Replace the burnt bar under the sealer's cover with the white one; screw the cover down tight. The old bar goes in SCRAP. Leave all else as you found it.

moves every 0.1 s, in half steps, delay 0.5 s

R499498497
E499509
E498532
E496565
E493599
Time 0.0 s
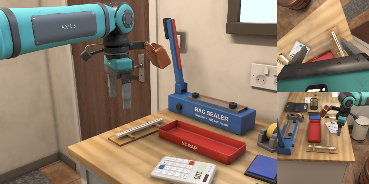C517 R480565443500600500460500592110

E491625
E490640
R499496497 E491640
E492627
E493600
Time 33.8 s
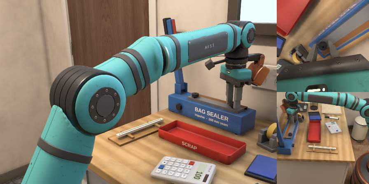C517 R571581471500600500497500600035

R499496496500374500500
R499496496500364500500
R498496496500360500500
R499496496500360500500
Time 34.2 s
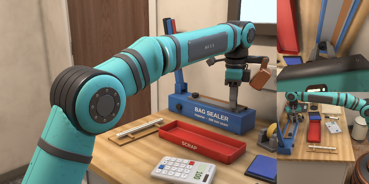C517 R571581471500600500537500593024

R499496497500358500500
R499496497500358500500
R498496496500358500500
R498496497500360500500
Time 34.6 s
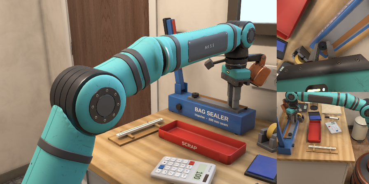C517 R571581471500600500468500595024

R498496496500360500500
R499496496500360500500
R498496496500358500500
R498496496500358500500
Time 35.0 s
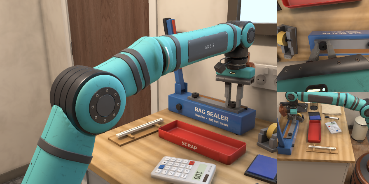C517 R571581471500600500411500545024

R499494498500358500500
R499494497500358500500
R498494496500358500500
R499492496500360500500
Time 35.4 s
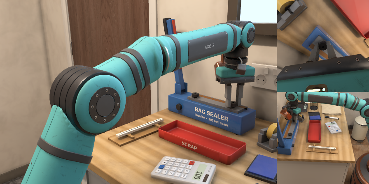C517 R571581471500600500408500462024

R498492496500360500500
R499492496499360498500
R498490496500366498500
R498490496498402500500
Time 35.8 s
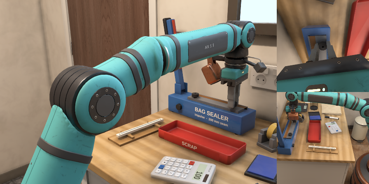C517 R571581471500600500452500412024

R499490498500442500500
R499496497
R499500497500492500500
hold
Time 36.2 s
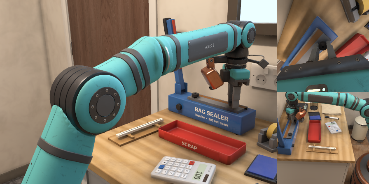C517 R571581471500600500534500406024

hold
R499476497
R496454495500504500500
R478444485500528500500
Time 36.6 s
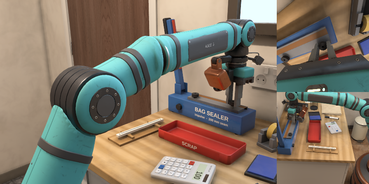C517 R571580471500600500549500413024

R455448475500558500500
R430464461500588500500
R413478453500610500500
R405488447500622500500
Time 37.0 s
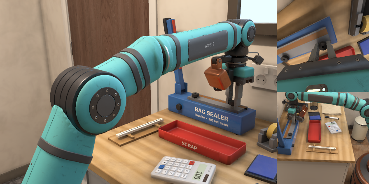C517 R571578471500600500549500413024

R402494444500628500500
R401496443502628500500
R401498445502630500500
R400498445502630499500
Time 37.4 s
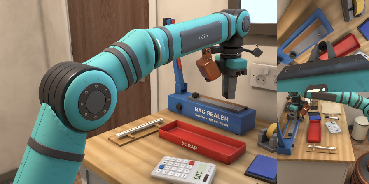C517 R563572467500600500512500401024

R400498444501630502500
R402496444501630501500
R402496444502630501500
R400500445500628500500
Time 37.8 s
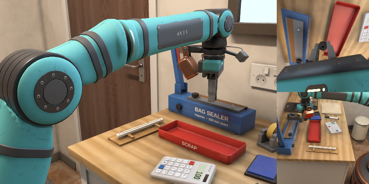C517 R547572458500600500445500417024

R401506445500628500500
R403522446500626500500
R408540449500620500500
R425572457500598502500
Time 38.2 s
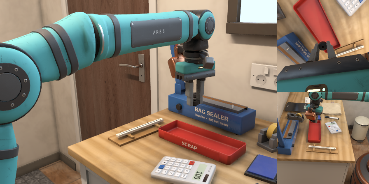C517 R532572450500600500404500473024

R447598469500570500500
R470614481500540500500
R486612491
R493594495
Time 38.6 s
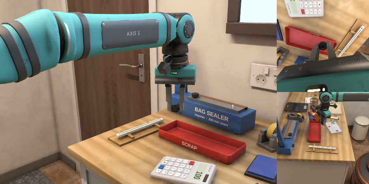C517 R516575442500600500409500540024

R497572497
R497542497
R497520497
hold
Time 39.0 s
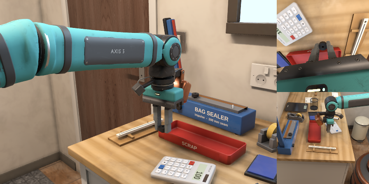C517 R510591438500600500425500566024

hold
hold
hold
R500502497
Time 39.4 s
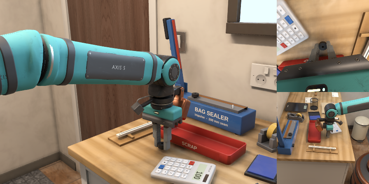C517 R510601438500600500426500567024

R500504497
R499506499
R499508499
R499508499
R499508499
R499498499
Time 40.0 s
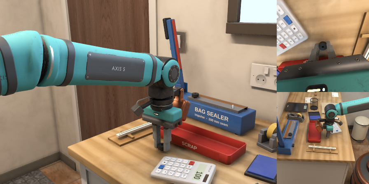C517 R510601438500600500425500567024

hold
hold
hold
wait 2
R500498497500500500518
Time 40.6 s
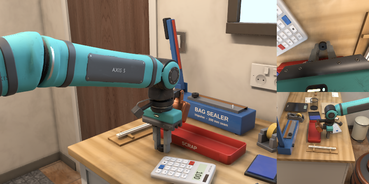C517 R510602438500600500425500567024

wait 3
R499492499
R499474499
R499450499
R499422499
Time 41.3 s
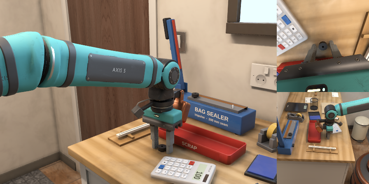C517 R510602438500600500425500567042

R500398500501504501500
R505380509501514501500
R514374522500532500500
R527392546500564500500
R539418569500592500500
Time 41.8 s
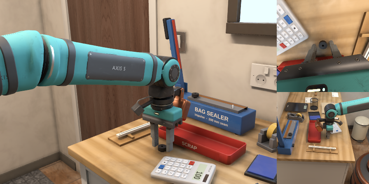C517 R510598438500600500425500567042

R548448586500612500500
R552472594500620500500
R553486595500624500500
R553494595500624500500
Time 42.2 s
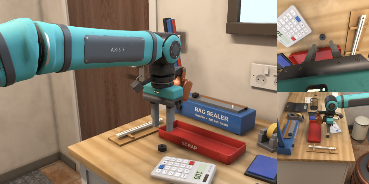C517 R512578441500600500436500577042

R554496594500624500500
R554498593500624500500
R553498593502624499500
R553498594502624499500
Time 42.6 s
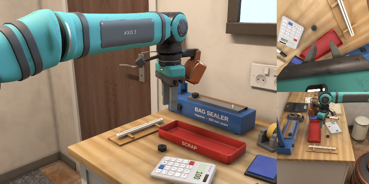C517 R518572453500600500485500599042

R552498595500624500500
R553498593500624500500
R553498594500624500500
R552498590500624500500
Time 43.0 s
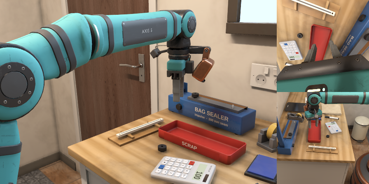C517 R527572469500600500550500586042

R551498585502616501500
R544500577502604500500
R533508560502580500500
R522514540500556500500
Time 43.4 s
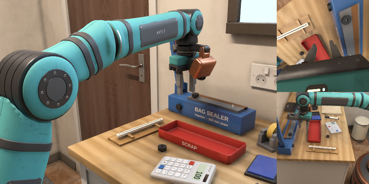C517 R537572486500600500596500527042

R511512522500532500500
R506506509
hold
hold
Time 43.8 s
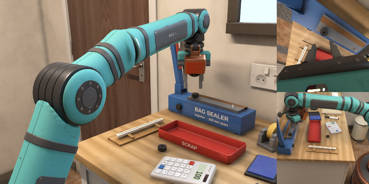C517 R544572499500600500595500469042

hold
R498500496
R498514496
R498530496
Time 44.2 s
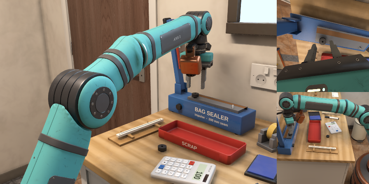C517 R546574502500600500590500456042

R496540497
R496542497
R496530497
hold
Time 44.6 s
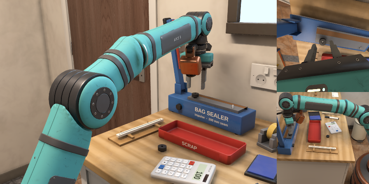C517 R546575502500600500590500456042

R498504496
hold
hold
R498496496502500499460
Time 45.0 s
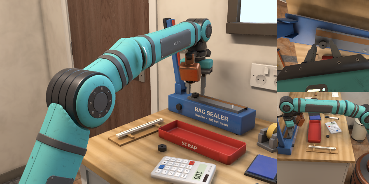C517 R546581502500600500590500456042

R498496496502500499460
R498496496500500500470
hold
R498496496500478500500
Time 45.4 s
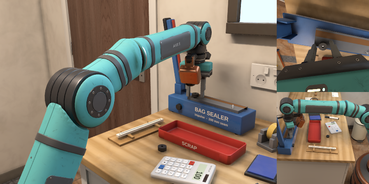C517 R546582502500600500590500456042

R498496496500438500500
R498496496500398500500
R499496496500374500500
R499496496500366500500
R498496496500364498500
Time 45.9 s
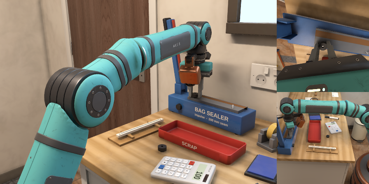C517 R546582502500600500590500457024

R498496498500362498500
R499496497501362498500
R499496497501362498500
R498496496500362500500
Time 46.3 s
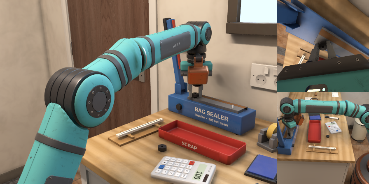C517 R546582502500600500599500516024

R498496497500362500500
R498496496500362500500
R499496496500362500500
R498496496500362500500
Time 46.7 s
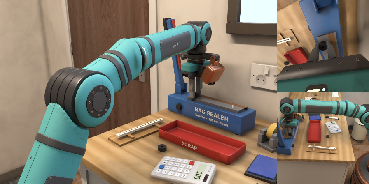C517 R546582502500600500568500573024

R498496496500362500500
R499496498500362500500
R499496497500362500500
R498496496500362500500
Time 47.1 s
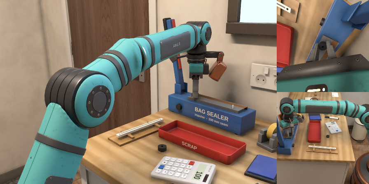C517 R546582502500600500490500599024

R499496496500384500500
R498496497500424500500
hold
hold
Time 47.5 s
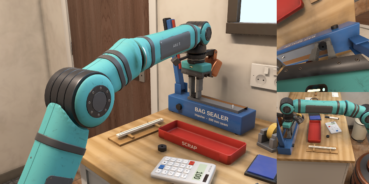C517 R546582502500600500431500572024

hold
hold
hold
R499496496500542500511
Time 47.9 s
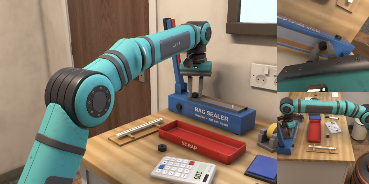C517 R546582502500600500402500522024

R499496496500586500500
R499496496500622500500
R499496496500636500500
R498496497500640500500
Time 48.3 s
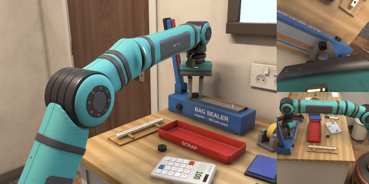C517 R546582502500600500402500519024

R497496497500640500500
R500496497500640500500
R499496497500640500500
R499496498500640500500
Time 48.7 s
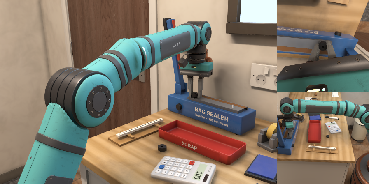C517 R546582502500600500432500573030

R498496498500640500500
R498498498500640500500
R499498498500640500500
R499498498500640500500
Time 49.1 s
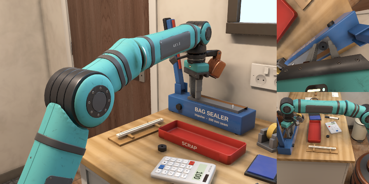C517 R546582502500600500501500600035

R500496497500640500500
R500496497500640500500
R499496497500626500465
R499496497500556500500
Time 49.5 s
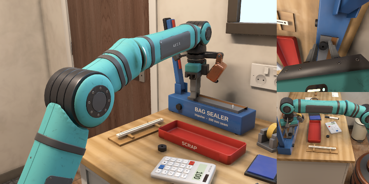C517 R546582502500600500570500571035

R498496498500472500500
R498496498500406500500
R498496498500374500500
R499496498500364500500
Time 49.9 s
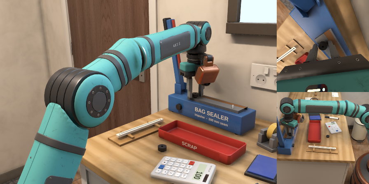C517 R546582502500600500600500506025

R499496497500362500500
R499496497500360500500
R499496496500360500500
R498496497500360500500
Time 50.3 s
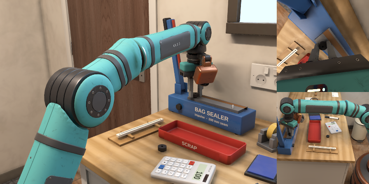C517 R546582502500600500588500548025

R498496496500360500500
R497496496500360500500
R498496496500358498500
R498496498500358498500
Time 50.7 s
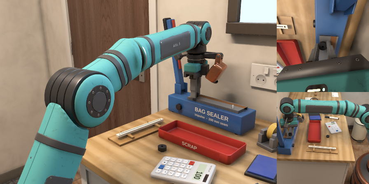C517 R546582502500600500539500592025

R499496497500360500500
R498496496500360500500
R498496496500366500500
R498496497500402500500
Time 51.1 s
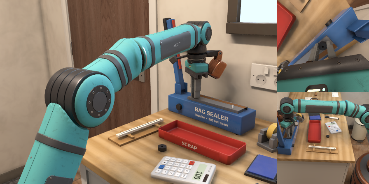C517 R546582502500600500464500593025

R498496496500444500500
hold
hold
hold
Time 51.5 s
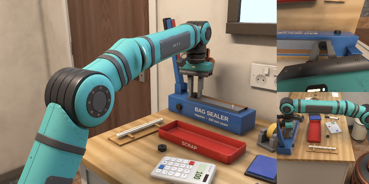C517 R546582502500600500406500535024

hold
R499496496500542500511
R499496496500586500500
R500496498500620500500
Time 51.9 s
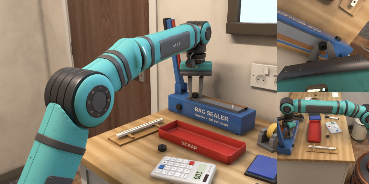C517 R546582502500600500402500519024

R499498498500634500500
R499498498500638500500
R497498497500640500500
R497496498500640500500
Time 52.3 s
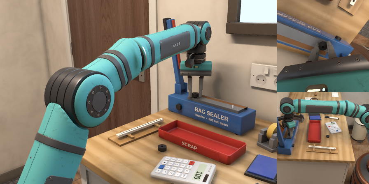C517 R546582502500600500410500543035

R499496497500640500500
R499496498500640500500
R500496498500640500500
R500496498500640500500
